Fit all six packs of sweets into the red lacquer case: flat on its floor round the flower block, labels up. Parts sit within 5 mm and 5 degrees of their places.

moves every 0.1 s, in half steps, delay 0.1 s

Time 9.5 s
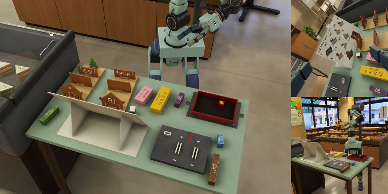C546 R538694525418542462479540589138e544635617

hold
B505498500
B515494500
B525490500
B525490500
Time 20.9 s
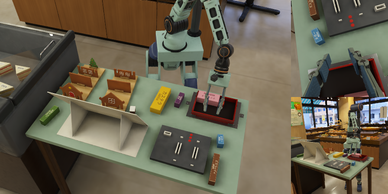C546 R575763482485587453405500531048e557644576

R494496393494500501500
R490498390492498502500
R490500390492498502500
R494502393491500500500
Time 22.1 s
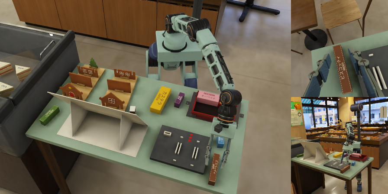C546 R569768412482581444405499530048e557684533

R499536467
R501522488496500500500
hold
hold
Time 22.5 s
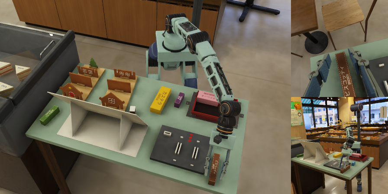C546 R568774405481579442405500530048e558697527

hold
R498510496
R498518496500498500500
R498522496
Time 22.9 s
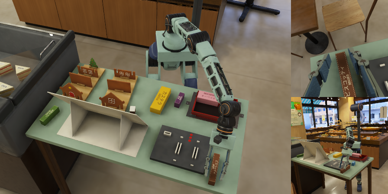C546 R568775405482579442405500530048e558697527

R499516498
R500510500
hold
hold
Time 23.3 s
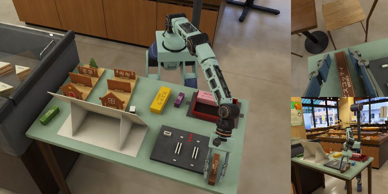C546 R568778405482579441404500529048e558699527

R500500500500500500468
hold
hold
hold
hold
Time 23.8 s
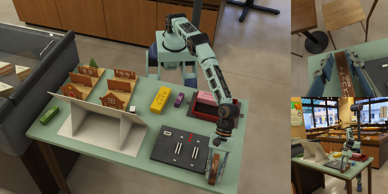C546 R568778405482579441404500529028e558699527

hold
hold
hold
R499480503498498501500
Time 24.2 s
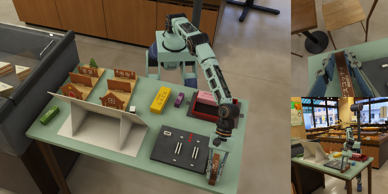C546 R568778405482579441404500529026e558699527

R501458511497496499500
R507436530494486501500
R513434552490476503500
R517444568488470502500
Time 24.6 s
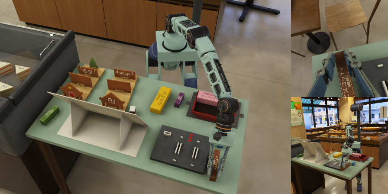C546 R569770408485577438403500524026e557688531

R517458577489466501500
R518472581491464500500
R520478582491464500500
R521484584494464501500
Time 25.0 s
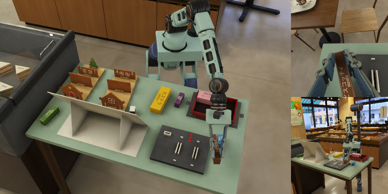C546 R572760424501570429400500499026e555664546

R521490584496464500500
R518494583497462499500e468460542
R519496585497462499500e451464537
R520498586499462498500e447470532
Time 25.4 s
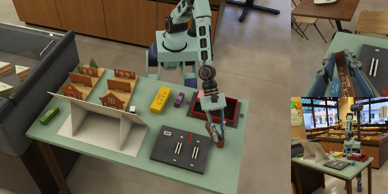C546 R577756442521566428404500471026e554653559

R520500586500460500500
R519502585503460501500
R518504583504462503500
R519506585505462504500
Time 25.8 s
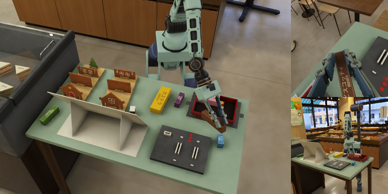C546 R581755462542566437416500445026e545647566

R519506585506462503500
R518508581507462505500
R518512581506460508500
R518514581508462511500
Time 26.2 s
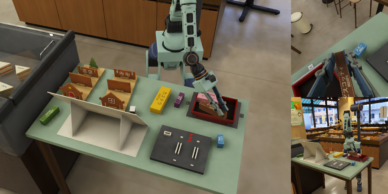C546 R586756481555569453435500424026e541643572

R517516579508462511500
R516520573506464512500
R515524564505468513500
R512526545503478510500
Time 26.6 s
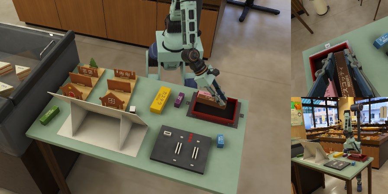C546 R590760499560575473458501409026e542642576

R507528526503488505500
R501520511
R501506502501498502500
hold
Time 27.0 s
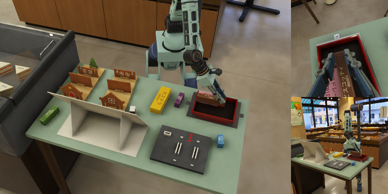C546 R591765506559579481469501405026e543642574

R499500498
hold
R500510500
R501520502501500502500
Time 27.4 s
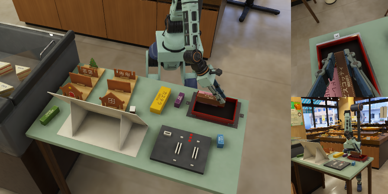C546 R591765506559579481469501405026e543643574

R499522503
R500516500
R500514500
R500514500
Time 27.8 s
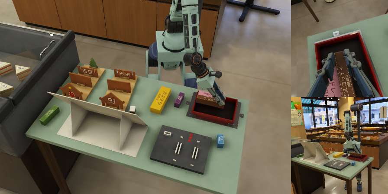C546 R591769506558579482469501405026e543644571

R497516504
R497520506
R497522504
R498520501
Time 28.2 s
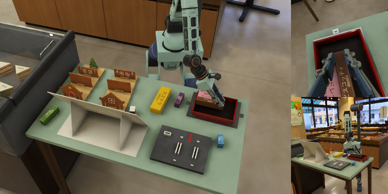C546 R591773507558579482469501405026e543645569

R500514500
R501508502
R501504502
hold
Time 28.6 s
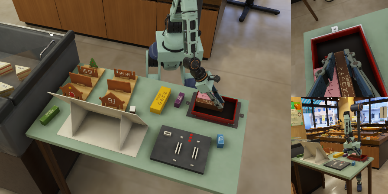C546 R591776507558579482469501405026e542647566

hold
R500500500
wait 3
R500500500500500500510
R500500500500500500509
hold
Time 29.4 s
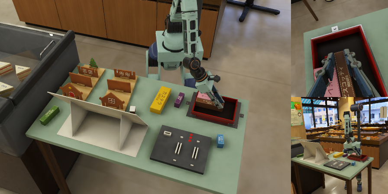C546 R591776507558579482469501405028e542647566

hold
hold
hold
R500486500
R496472502501502502513
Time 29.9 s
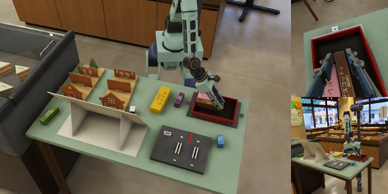C546 R591776507558579482469501405035e542647566

R485470501502514504500
R474476498502524504500
R467486497500530504500
R463496499503536505500
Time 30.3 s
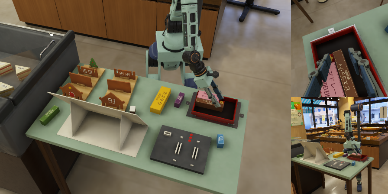C546 R587770506554581475457501410048e542643574

R464500501503538505500
R464502501503536505500
R464502501505536504500
R465502502505536504500
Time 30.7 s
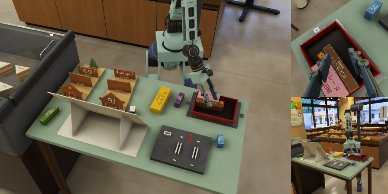C546 R579770507542583464434501425048e542640581

R463502503505536504500
R463500503505536504500
R462500504505536504500
R464500505505536504500
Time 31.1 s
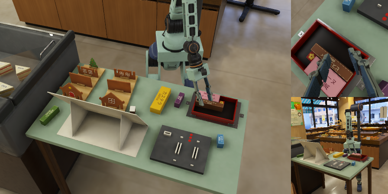C546 R571770507528586457416501446048e542638586

R467502506505534504500
R469502505504530503500
R472500503504526503500e516498514
R475500504505524502500e527498513
